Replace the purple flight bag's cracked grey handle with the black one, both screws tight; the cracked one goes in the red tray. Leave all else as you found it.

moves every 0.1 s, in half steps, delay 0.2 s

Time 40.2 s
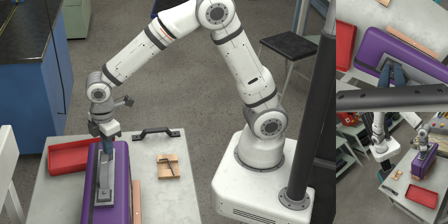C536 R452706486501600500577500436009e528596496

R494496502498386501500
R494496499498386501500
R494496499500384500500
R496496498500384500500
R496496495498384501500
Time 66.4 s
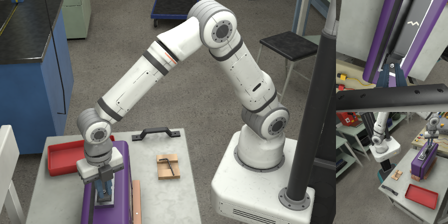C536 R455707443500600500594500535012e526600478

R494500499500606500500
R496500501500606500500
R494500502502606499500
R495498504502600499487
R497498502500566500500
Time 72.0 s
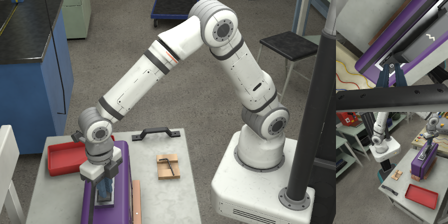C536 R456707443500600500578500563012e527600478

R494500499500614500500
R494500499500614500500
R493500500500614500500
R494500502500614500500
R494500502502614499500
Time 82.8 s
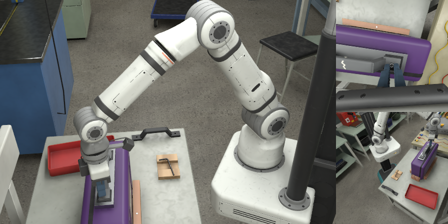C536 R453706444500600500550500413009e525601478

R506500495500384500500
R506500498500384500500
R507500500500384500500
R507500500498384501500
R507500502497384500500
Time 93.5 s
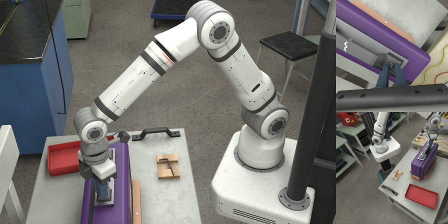C536 R453706444500600500550500414013e525601478

R498500501500528500500
hold
R500500497500492500500
R502500496500454500500
R504500495500412500500
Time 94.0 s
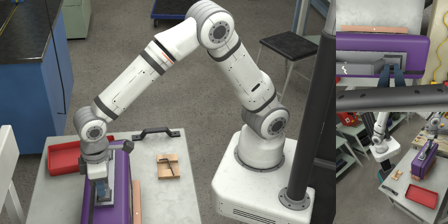C536 R453706444500600500526500403009e525601479

R505498494498388501500
R505498494498384501500
R506500495500384500500
R508500497500384500500
R506500498500384500500
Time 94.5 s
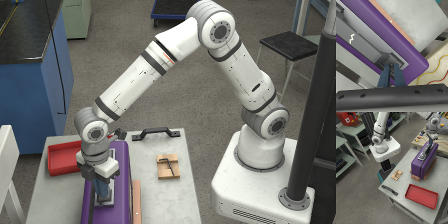C536 R454706443500600500591500458009e526601478

R507498500500384500500
R506498501498384501500
R507498502498384501500
R505498504500386500500
R504500505500384500500
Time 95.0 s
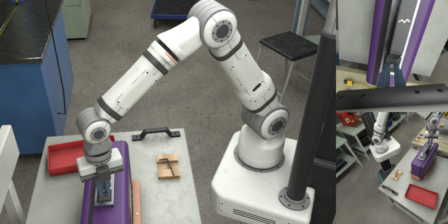C536 R456706443500600500582501557009e527600479

R504498505500384500500
R502498506498392501510
R501500504500430500504
R501500502500480500500
R500500497500540500500
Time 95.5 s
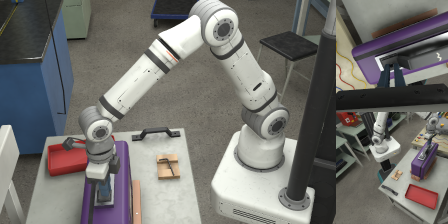C536 R456706444500600500506500600013e527599479

R499498496500588500500
R498498494500612500500
R495500494500616500500
R495502494500616500500
R495500496502616499500
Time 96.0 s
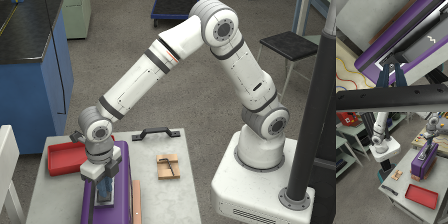C536 R456706443500600500569501573013e527600479

R494500499500616497500
R493500500500616500500
R494500502500616500500
R496500501500616500500
R494500502500616500500
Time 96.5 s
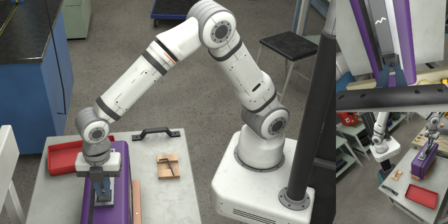C536 R454706443500600500598500478013e526600478

R495500504502616499500
R496500505502616499500
R496500505500608500487
R498498504500570500500
R498498501500528500500
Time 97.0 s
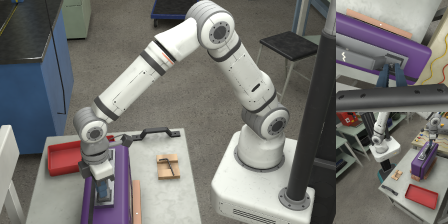C536 R453706444500600500533500406013e525601478

R500500500
hold
hold
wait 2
R500500497500454500500
R504500495498408501500
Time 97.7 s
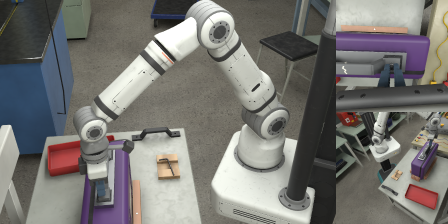C536 R453706444500600500521500402008e525601479

R504500495498386501500
R505500494500386500500
R506500495500384500500
R508500497500384500500
R506500498500384500500
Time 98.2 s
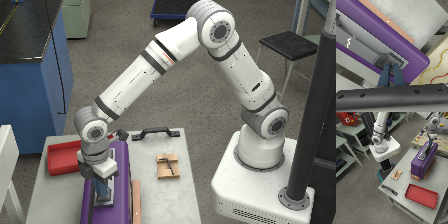C536 R454706443500600500586500449008e526601478

R507500500499384498500
R507500500497384500500
R507500502498384501500
R505500504500384500500
R506500505500384500500
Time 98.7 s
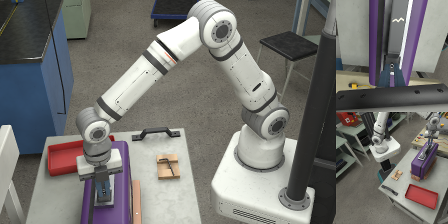C536 R455706443500600499588500548008e527600479

R505500506500384500500
R502500506500392500510
R501500504500430500504
R501500502500472500500
hold
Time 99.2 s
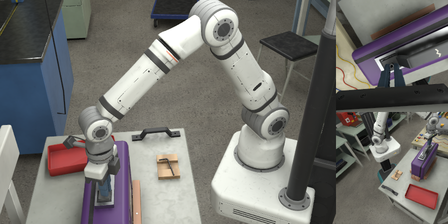C536 R456706444500600500509500600008e527599479

R500498500500508500500
R499498498500546500500
R499500496500588500500
R498500494500612500500
R495500494500616500500
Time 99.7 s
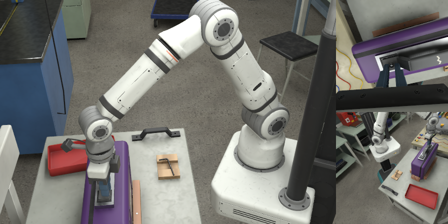C536 R456706444500600500524500597012e527599479

R494500495500616500500
R495500496500616500500
R495500496502616499500
R494500499502616499500
R493500500500616500500
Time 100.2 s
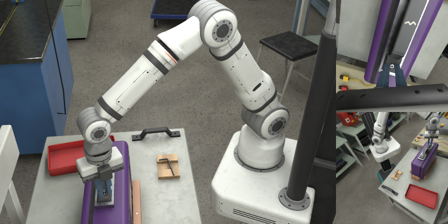C536 R455706443500600499596501529012e526600478

R494500502500616500500
R495500504500616500500
R495500504500616500500
R496498505500616500500
R496498505500608500488
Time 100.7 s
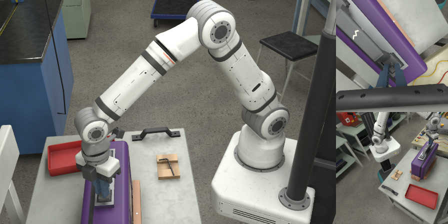C536 R454706443500600500574500433012e525601478

R498500504499570498500
R498500501499528498500
hold
R500500500501492502500
R502500499501454502500
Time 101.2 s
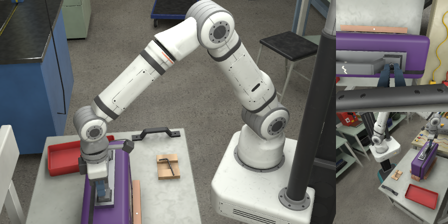C536 R453706444500600499521499402009e525601479

R502500496500412500500
R504500495500388500500
R505500496500384500500
R506500498500384500500
R506500498500384500500
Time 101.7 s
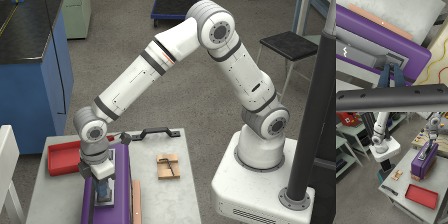C536 R454706443500600500574500433008e525601478

R507500500498384501500
R506500501498384501500
R507500502500384500500
R505500504500384500500
R504500505500384500500
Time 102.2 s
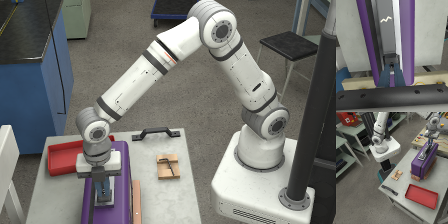C536 R455706443500600499596500529008e526600478

R504500505498384501500
R502500506498384501500
R502500506498392501510
R501500504500430500504
R500500503500472500500
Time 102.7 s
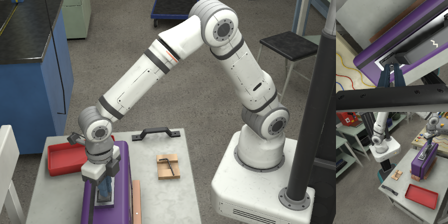C536 R456706444500600499525500597008e527599479

hold
hold
hold
R500498497500546500500
R498498494500592500500
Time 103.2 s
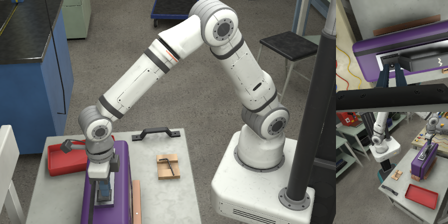C536 R456706444500600500504500600012e527599479

R497500492500614500500
R498500494502616499500
R496500495502616499500
R495500496502616499500
R493500498500616500500
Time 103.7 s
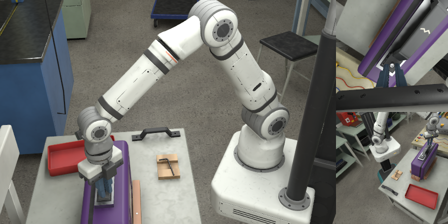C536 R456706443500600500582500557012e527600479

R493500500500616500500
R494500502500616500500
R494500502502616499500
R494500502502616499500
R495500504500616500500
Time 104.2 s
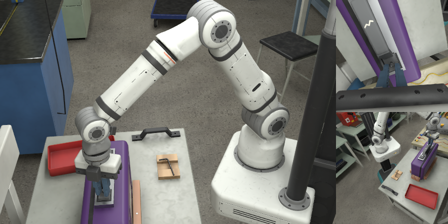C536 R454706443500600500591500459012e526600478

R496500505500616500500
R496498505500608500487
R498500504500570500500
R500500500500528500500
R502500499
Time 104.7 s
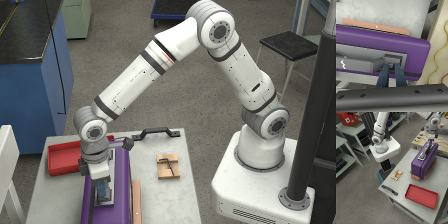C536 R453706444500600500523500403009e525601479

R502500499500492500500
R503500498500454500500
R504500495500412500500
R505500494500388500500
R506500495500384500500
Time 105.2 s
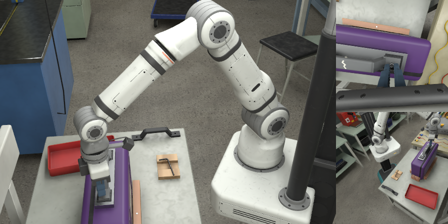C536 R453706444500600500550500413009e525601479

R508500497500384500500
R506500498500384500500
R507500500500384500500
R506500501500384500500
R507500502500384500500
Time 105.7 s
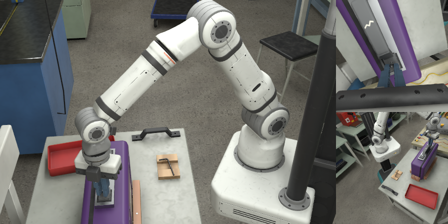C536 R455706443500600500600500509009e526600478

R505500504498384501500
R505500504498384501500
R504500505500384500500
R502500506500384500500
R502500506500392500510
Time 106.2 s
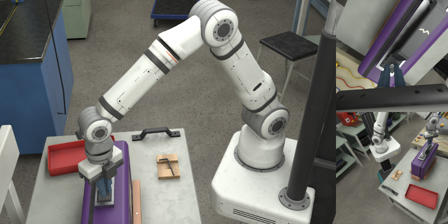C536 R456706444500600500544500590009e527600479

R501500504498430501504
hold
R500500500500496500500
hold
hold
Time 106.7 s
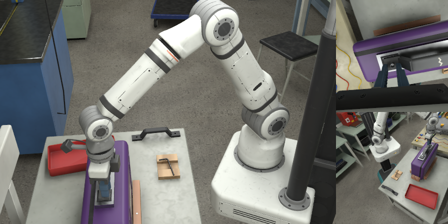C536 R456706444500600500504500600013e527599479

hold
hold
R500490500
R500478500
R498462504500508500500
R499454508500518500529
